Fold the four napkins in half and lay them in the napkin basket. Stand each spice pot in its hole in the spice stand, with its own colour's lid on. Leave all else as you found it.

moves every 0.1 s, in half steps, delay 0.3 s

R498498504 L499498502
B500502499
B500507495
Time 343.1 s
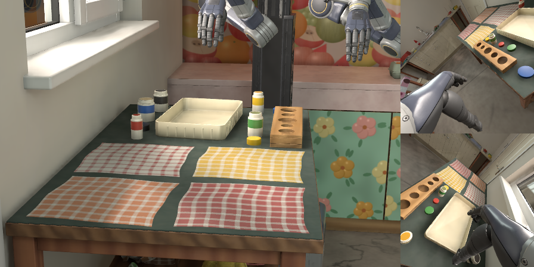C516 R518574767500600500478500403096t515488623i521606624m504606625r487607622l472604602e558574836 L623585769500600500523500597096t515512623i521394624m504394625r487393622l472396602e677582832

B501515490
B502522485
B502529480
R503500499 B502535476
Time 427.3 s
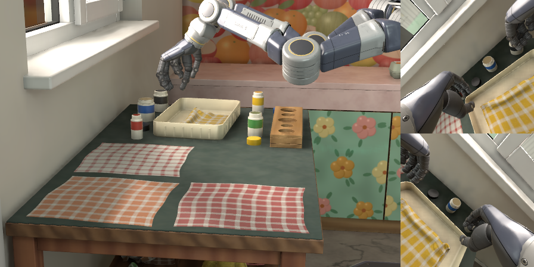C516 R494599759499600500400499502020t515529624i521565626m504565625r487564622l472567609e588579739 L488599711500600500597500474020t515471624i521436625m504435625r487435622l473434609e567572651

L512506499t500496500i500504500m500505500r500505500l500505500
L522512496
L532520494500502500500t500496500r500505500l500505500
L537526494500504500500t500496500i500504500m500505500r500506500l500506500
L539532495500504500500t500496500i500504500m500505500r500505500l500505500
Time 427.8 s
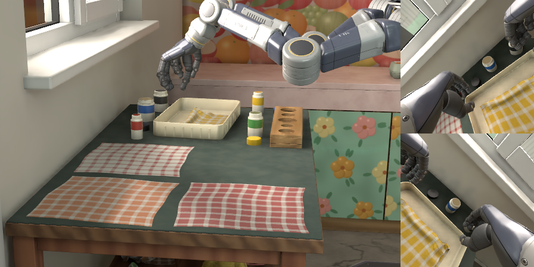C516 R494599759499600500400499502020t515529624i521565626m504565625r487564622l472567609e588578739 L489599711500600500597500474019t515470624i521436625m504436625r487436622l472434609e567572651

L534532495498504499500t500496500r500506500l500506500
L531534496498504499500t500496500i500504500m500505500r500506500l500505500
L529536497500504500500t500496500i500504500m500505500
L524536497500504500500t500496500i500504500
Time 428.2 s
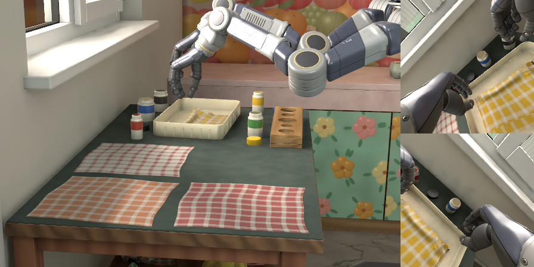C516 R494599759499600500400499502020t515529624i521565626m504565625r487564622l472567609e588579739 L496605710499600500596501472008t515465624i521441625m504443625r487443622l472442609e570579646

L520536497500504500500t500496500i500505500
L517538498t500499500i500501500e514520490
L514540498t500494498i499503499m500502499
L513538498t500492497i499504498
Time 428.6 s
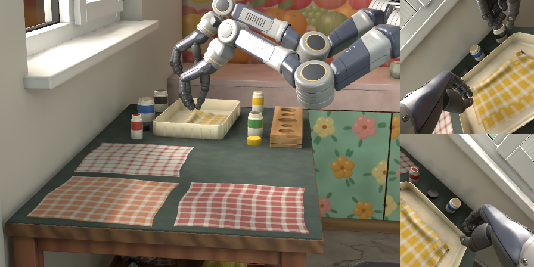C516 R494599759499600500400499502020t515529624i521565626m504565625r487564622l472567609e588578739 L502613709500600500595500469000t515460624i521446625m504449625r487449622l472447609e574586642

L510532498m500502499
L506522501t500497499i500502499m500501500
L504514502
L502506501
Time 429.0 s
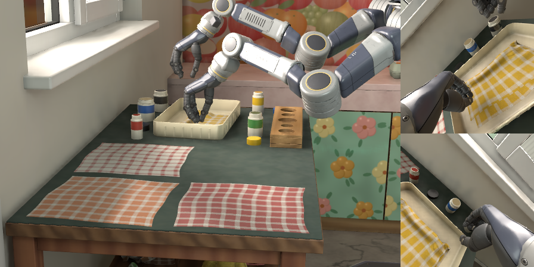C516 R494599759499600500400499502020t515529624i521565626m504565625r487564622l472567609e588579739 L504622708500600500595500468000t515458624i521447625m504450625r487449622l472447609e578591640

hold
hold
hold
hold
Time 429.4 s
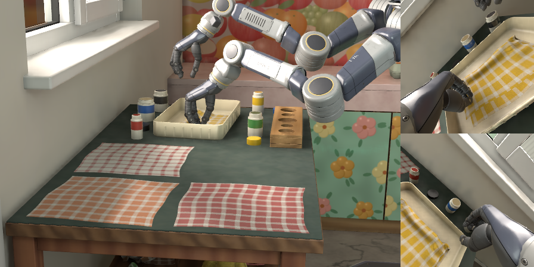C516 R494599759499600500400499502020t515529624i521565626m504565625r487564622l472567609e588579739 L505626708500600500595500468000t515458624i521447625m504450625r487449622l472447609e579593640

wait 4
L502500501
L502502501
hold
L504502502
hold
hold
L502500501
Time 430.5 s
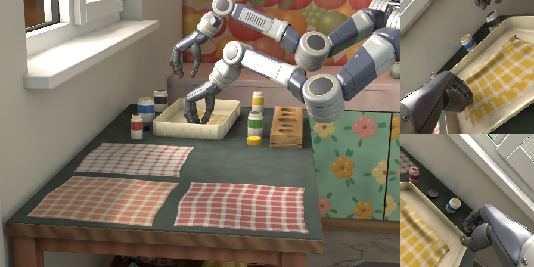C516 R494599759499600500400499502020t515529624i521565626m504565625r487564622l472567609e588579739 L505626708500600500595500468000t515458624i521447625m504450625r487449622l472447609e579593640

hold
hold
L502500501
hold
L502500501
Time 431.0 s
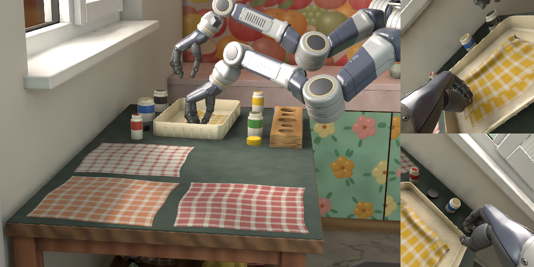C516 R494599759499600500400499502020t515529624i521565626m504565625r487564622l472567609e588579739 L505627708500600500595500468000t515458624i521447625m504450625r487449622l472447609e580593641

hold
L502500501
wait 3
L504498502
L506500501
L510500503
L512500504
L512500502
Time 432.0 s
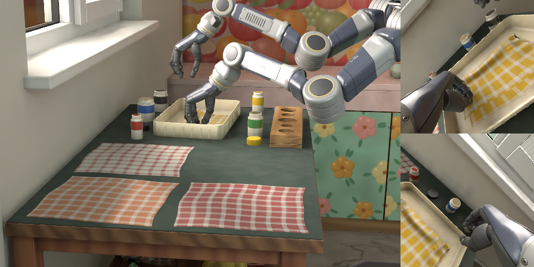C516 R494599759499600500400499502020t515529624i521565626m504565625r487564622l472567609e588579739 L505627708500600500595500468000t515458624i521447625m504450625r487449622l472447609e580593641

L512500502
L512500502
L512500502
L511502501m500502499r500504500l500502500
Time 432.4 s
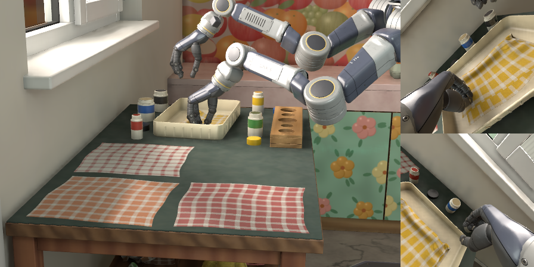C516 R494599759499600500400499502020t515529624i521565626m504565625r487564622l472567609e588579739 L507628709500600500595500468000t515458624i521447625m504450625r487449622l472447609e581594640

L510502503t501494498i500504499l500504500
L510502503m500502499
L508504502
hold
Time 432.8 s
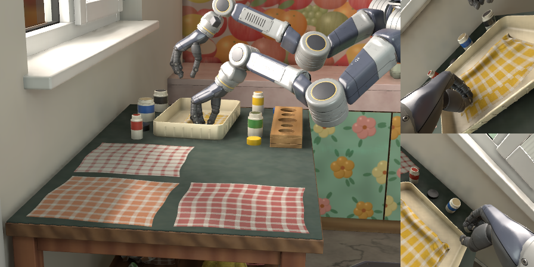C516 R494599759499600500400499502020t515529624i521565626m504565625r487564622l472567609e588579739 L509628709499600500595500468000t515458624i521447625m504450625r487450622l472447609e582595640

hold
hold
Rt500492500i500508500m500508500r500509500l500508500 L504494502t501498499i499500499m500499500r500497500l499497501
Rt500483500i500516500m500516500r500512500l500517500 L504482502t500511501i500488501m499486502r499484502l497486502
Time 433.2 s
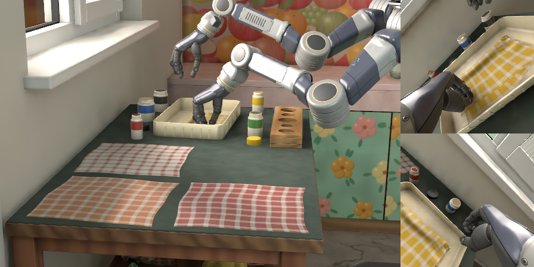C516 R494599759499600500400499502020t515529624i521565626m504565625r487564622l472567609e588579739 L510628709499600500595501468000t515458624i521448625m504451625r487453622l472451609e582596640

Rt500482500i500518500m500517500r500517500l500515500 L499468502t500527501i501473501m500474502r498468502l498473502
Rm500512500r500513500l501509500 L499458502t500531501i500471501m500473501r500471500l500471500
Rl500504500 L499458502i500480499m500483499
Rl500503500 L496462503500498500500m500488498r502490498
L492464503r501494499l502493498
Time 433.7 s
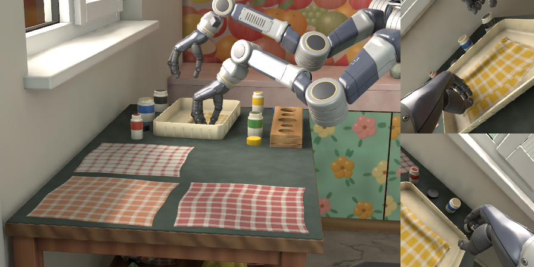C516 R494599759499600500400499502047t515516625i521578626m504578626r487576622l472581609e588579739 L510625709500600500595500468014t515467625i521437626m504439626r486439624l469438612e581595640

L487466502500498500500
L485466503500498500500e480470508
L481466501500498500500
L477468501500498500500
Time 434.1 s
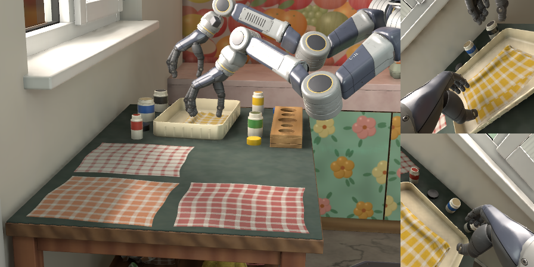C516 R494599759499600500400499502058t515510624i521584626m504583625r487584622l472586609e588579739 L509617709500600500595500469056t515489625i521417625m504418625r487418622l471418610e578591641

L473470504500496500500
L470470505
L468472506500498500500
L461472505500498500500
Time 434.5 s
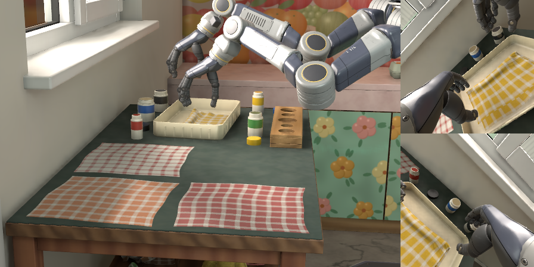C516 R494599759499600500400499502058t515510624i521584626m504583625r487584622l472586609e588578739 L504610710500600500596500471058t515490625i521417625m504416625r488416622l472414609e574585642

L461474505499498502500
R502500501 L464480504499498502500
L469484504
L476488503502498501500
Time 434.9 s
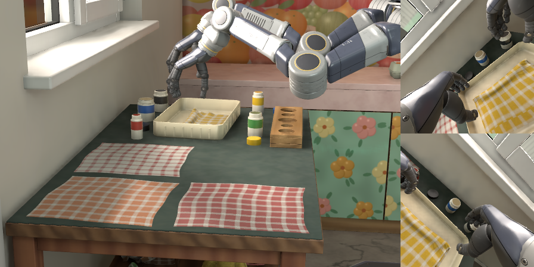C516 R494599759499600500400499502058t515510624i521584626m504583625r487584622l472586609e588578739 L496603711501600500596499473058t515490625i521417625m504416625r488416622l472414609e570579647

R502498501 L486492502
L496494500
L500496500
hold
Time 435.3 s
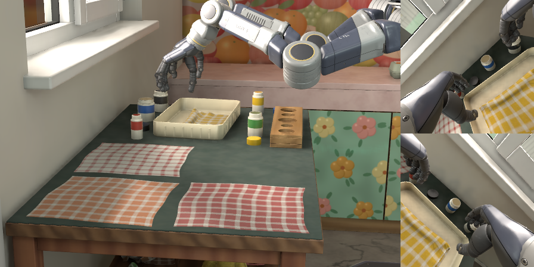C516 R494599759499600500400499502058t515510624i521584626m504583625r487584622l472586609e588579739 L489600712500600500597500474058t515490625i521417625m504416625r488416622l472414609e567574652

hold
hold
B500505500
B501514500
B502524500
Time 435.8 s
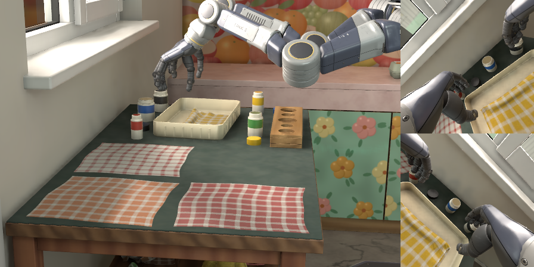C516 R494599759499600500400499502058t515510624i521584626m504583625r487584622l472586609e588578739 L488600712500600500597500474058t515490625i521417625m504416625r488416622l472414609e567573653

B502534500
B503542500
B503549500
R503498499 B504555500
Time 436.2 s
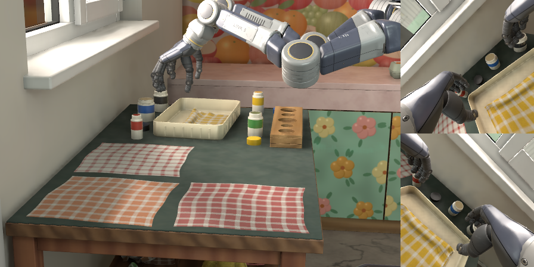C516 R493599752499600500400499502058t515510624i521584626m504583625r487584622l472586609e587578734 L486599705500600500597500474058t515490625i521417625m504416625r488416622l472414609e566574647

B504560500
B504563500
B504565500
B505565500
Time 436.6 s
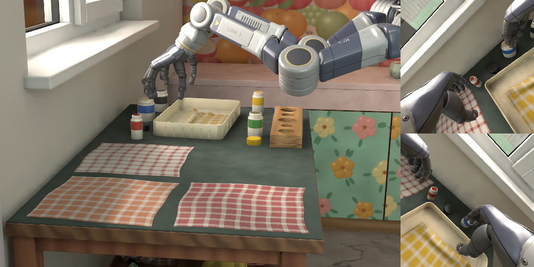C516 R488599730499600500400499502058t515510624i521584626m504583625r487584622l472586609e583578713 L482600682500600500597500474058t515490625i521417625m504416625r488416622l472414609e562574626

B505563500
B504559500
B503555500
B503550500
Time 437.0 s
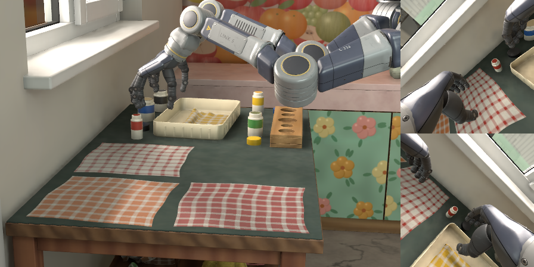C516 R482599701499600500400499502058t515510624i521584626m504583625r487584622l472586609e577578685 L476600653500600500597500474058t515490625i521417625m504416625r488416622l472414609e556574598

B503543500
B502534500
B502525500
B501515500
